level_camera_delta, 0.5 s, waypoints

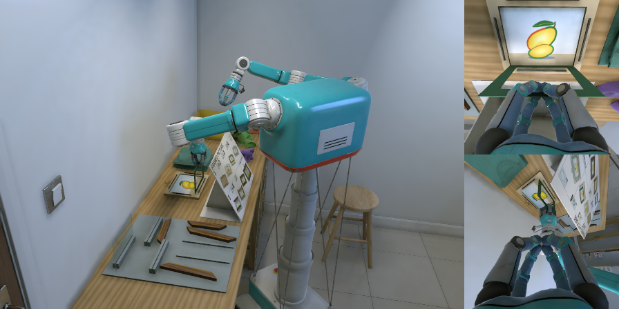R -18 681 1885, -41 81 -41, 9 -41 -91, 5, tips 0 -9 124, 9 0 123, 0 9 123, -9 0 123. L -129 948 1725, 3 100 -2, -58 3 82, 0, tips 0 6 122, 6 0 122, 0 -6 122, -6 0 122. Base. Camera 1079, 2 46 89, 100 -4 0

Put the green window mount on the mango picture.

R500500499500500500499t500500499i500500500m500499500r500500500 L468507503495500468500t500491494i487501492m500513492r513501492 B500500500
